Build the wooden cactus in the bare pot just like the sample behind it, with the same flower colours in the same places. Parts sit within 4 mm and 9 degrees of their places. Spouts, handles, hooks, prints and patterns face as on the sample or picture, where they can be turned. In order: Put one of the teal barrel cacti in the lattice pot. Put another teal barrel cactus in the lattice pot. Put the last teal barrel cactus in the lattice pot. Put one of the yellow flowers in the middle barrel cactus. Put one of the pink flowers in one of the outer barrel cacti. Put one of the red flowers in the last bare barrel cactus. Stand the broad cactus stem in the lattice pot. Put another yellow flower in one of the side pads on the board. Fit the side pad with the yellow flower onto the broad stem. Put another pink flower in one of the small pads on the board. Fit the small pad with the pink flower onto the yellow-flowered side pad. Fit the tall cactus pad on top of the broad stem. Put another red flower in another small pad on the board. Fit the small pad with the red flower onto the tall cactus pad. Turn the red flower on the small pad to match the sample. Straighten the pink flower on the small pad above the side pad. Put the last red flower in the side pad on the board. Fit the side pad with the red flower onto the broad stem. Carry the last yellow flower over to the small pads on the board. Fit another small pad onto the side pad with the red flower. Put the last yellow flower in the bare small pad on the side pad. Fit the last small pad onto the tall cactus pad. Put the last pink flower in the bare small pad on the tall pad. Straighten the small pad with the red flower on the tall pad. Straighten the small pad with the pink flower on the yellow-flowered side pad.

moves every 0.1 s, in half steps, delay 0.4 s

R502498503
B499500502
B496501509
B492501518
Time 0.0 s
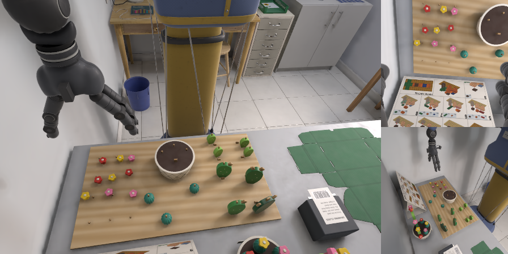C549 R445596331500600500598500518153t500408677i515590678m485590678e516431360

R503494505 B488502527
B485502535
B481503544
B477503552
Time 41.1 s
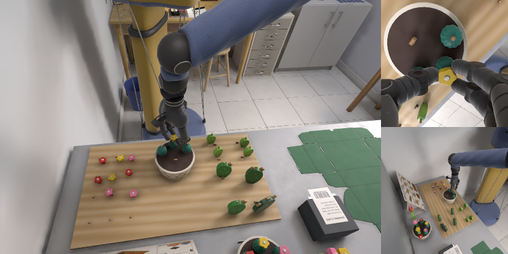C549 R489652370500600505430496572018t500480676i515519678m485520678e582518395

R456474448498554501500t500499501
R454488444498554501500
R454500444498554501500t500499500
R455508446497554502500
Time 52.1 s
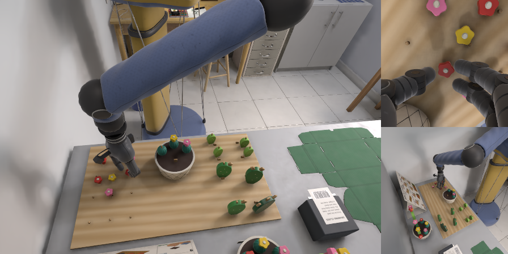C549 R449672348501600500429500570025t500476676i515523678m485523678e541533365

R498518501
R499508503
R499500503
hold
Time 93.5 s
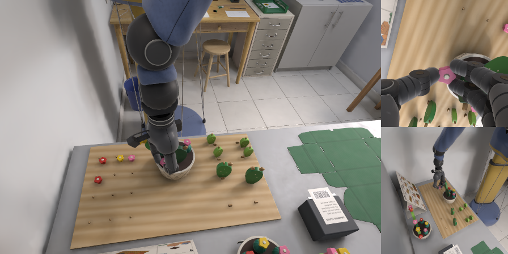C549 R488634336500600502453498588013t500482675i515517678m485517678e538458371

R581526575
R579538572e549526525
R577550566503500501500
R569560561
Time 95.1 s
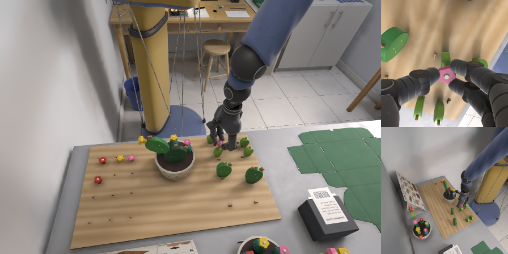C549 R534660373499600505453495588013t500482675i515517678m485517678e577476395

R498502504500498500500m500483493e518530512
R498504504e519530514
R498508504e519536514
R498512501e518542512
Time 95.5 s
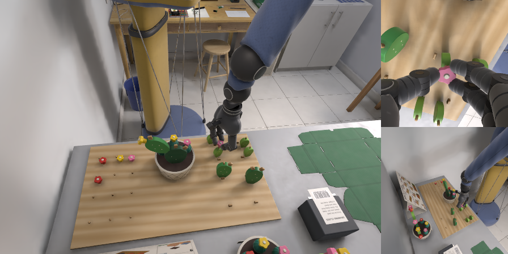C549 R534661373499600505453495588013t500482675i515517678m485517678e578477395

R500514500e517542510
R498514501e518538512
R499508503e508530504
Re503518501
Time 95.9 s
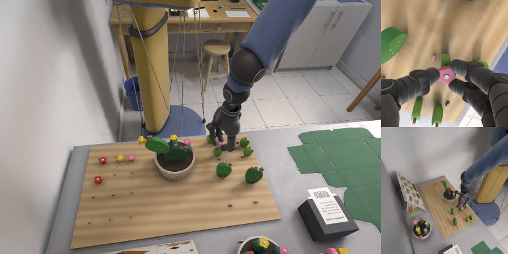C549 R534662373499600505452495588013t500482675i515517678m485517678e583482399

hold
hold
hold
hold
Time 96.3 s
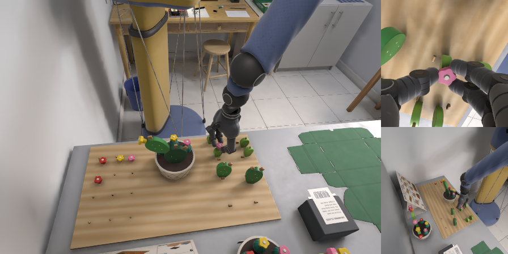C549 R534665373499600505452495588012t500482675i515517678m485517678e586488402

hold
hold
Rt500514495i500488495m500487495e505516504
Rt500505499i500496499m500496499e515522514
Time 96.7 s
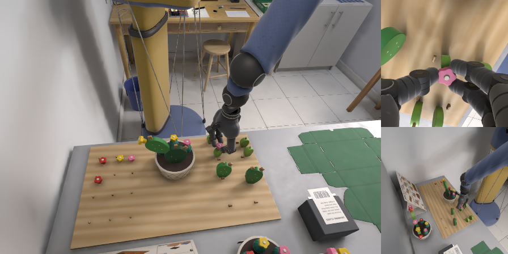C549 R534665373499600505452495588012t500482675i515517678m485517678e586488402

R499496503t500499500i500501500m500501500e517524517
Rt500498499i500502500m500502500e517524517
Rt500497499i500503500m500503500e512526514
Rt500497500i500504500m500504500e513528515
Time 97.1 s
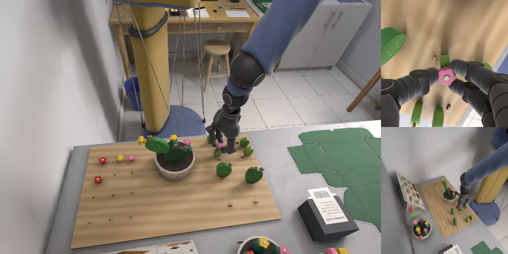C549 R534665373499600505452495588013t500482676i515517678m485517678e587489403

R498508504499504498500t500494501i500507500m500507500e522548524
R497520507496506498500t500496501i500505500m500505500e526562531
R498530508496508498500e521566527
R497528507496508498500t500499500e515558519
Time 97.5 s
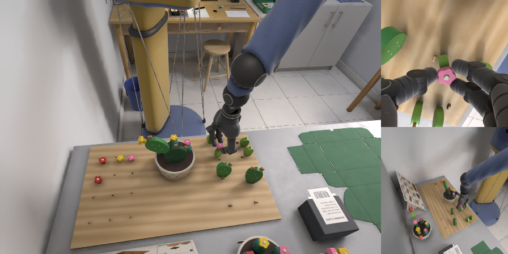C549 R534665373499600505452495588018t500479676i515519678m485519678e591493407

R498526504496508498500e510550515
R496524505496506498500e511546516
R496512505496504498500e506534513
R498502504e501512502
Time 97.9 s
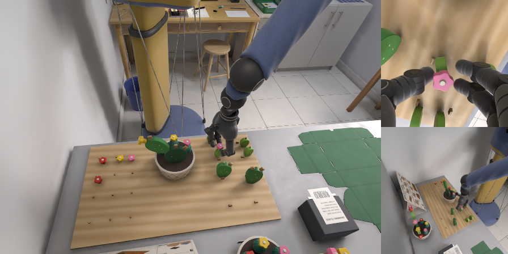C549 R534670373500600503457497590029t500474676i515525678m485525678e596503413

Re498506497
hold
R498496501
R501494497500504500500e502508503
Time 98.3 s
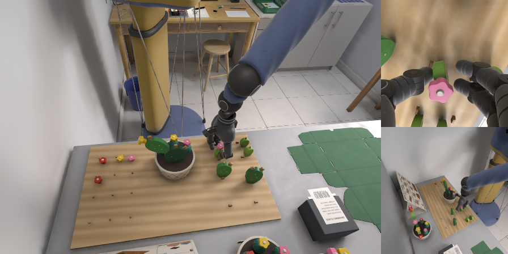C549 R533674374501600500460500592029t500473676i515525678m485525678e598512417

R501496497500506500500e503518508
R500498500
R499498503500502500500
hold
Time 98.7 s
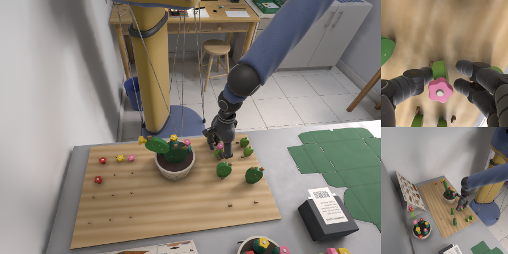C549 R534674374501600500460500592029t500473676i515525678m485525678e598512417

hold
hold
hold
hold
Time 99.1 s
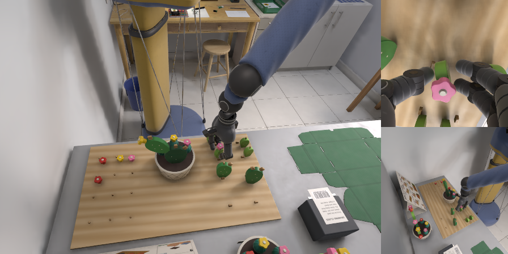C549 R534674373501600500463500593029t500473676i515525678m485525678e599513419

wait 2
R497496502t500504500i500495500m500495500
hold
Rt500504500i500495500m500495500
Rt500504500i500495500m500495500
Rt500504500i500495500m500495500
Rt500504500i500495500m500495500
Rt500504500i500495500m500495500
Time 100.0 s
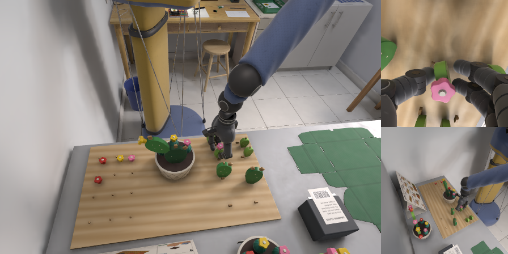C549 R534674373501600500463500593024t500476676i515522678m485522678e599513419

Rt500501500i500499500m500499500
Rt500508497i500494497m500494497
Rt500516493i500488495m500488495
Rt500521490i500484493m500484493
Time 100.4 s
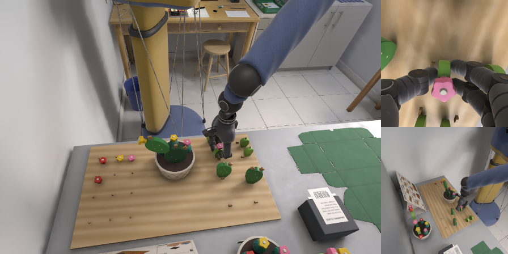C549 R534674373501600500463500593014t500480677i515516678m485516679e599513419

hold
Rm500484493
Rt500519492
hold
hold
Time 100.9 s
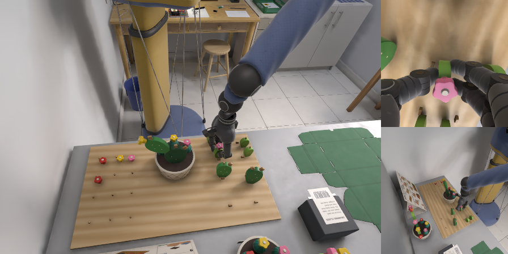C549 R534674373501600500463500593011t500482676i515515678m485515678e599513419

R496470501e508512519
R490442500501502497500e513500523
R475420495502506496500
R458410488501508494500
R445406480503508493500
R439410479504508495500
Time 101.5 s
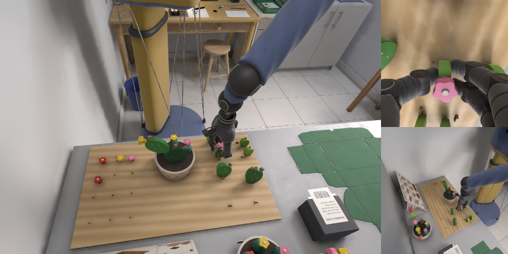C549 R533672373501600500463500593010t500483676i515515678m485515678e600514420

R436412478504508495500
R435416480502508496500e446438433
R434422478502508496500e433426425
R433428481504506495500e434434429
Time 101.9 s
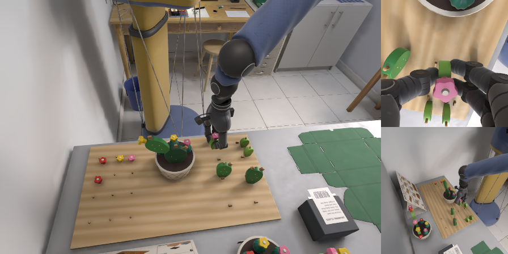C549 R526654371504600501468500595010t500483676i515515678m485515678e597504415

R429430479504506495500e437452437
R425430476502508496500e435460441
R421430474502510496500e429464440
R417434472504508495500
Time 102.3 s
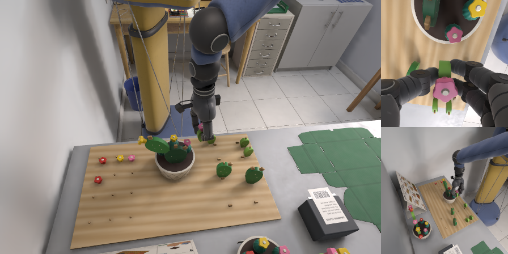C549 R512637366508600503474500596010t500483676i515515678m485515678e586489401

R412440471504508495500
R409446471503508493500
R407462472501508494500
R407480472502508496500
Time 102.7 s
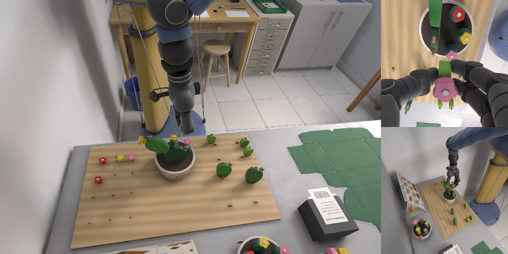C549 R497623361512599504479498598010t500483676i515515678m485515678e572478389

R434504478e423498452
R469526490502502499500e446502467
R494526499500502500500e474508484
hold
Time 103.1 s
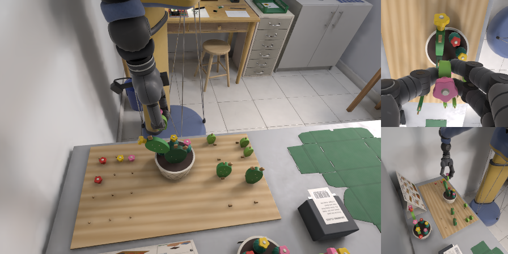C549 R481613355516599506484497599010t500483676i515515678m485515678e555473376

hold
hold
R502500506
R503504508501498502500
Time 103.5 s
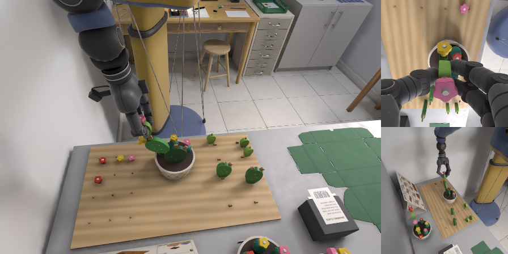C549 R470616351518598507487495599010t500483676i515515678m485515678e543473368

R503502505
hold
hold
hold
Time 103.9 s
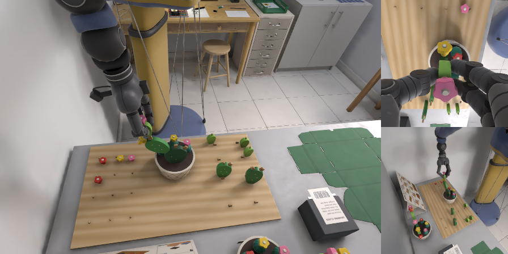C549 R470617351518598506487496599010t500483676i515515678m485515678e544473369

R498500504
R498502504502500499500
R499504503
R499504503
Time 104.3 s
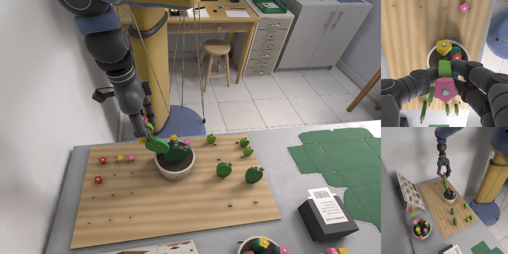C549 R471618351517598507487495599010t500483676i515515678m485515678e545473369

R499506503
R501508504
hold
hold
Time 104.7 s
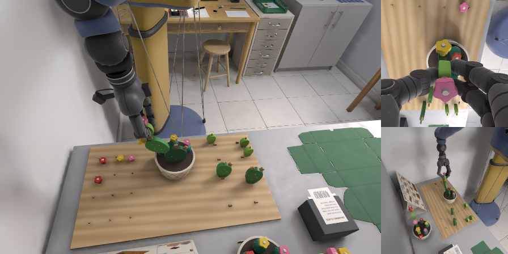C549 R471619351517598508487494599010t500483676i515515678m485515678e544474369

hold
R501508502501500497500
R501516502
R501518502501498497500
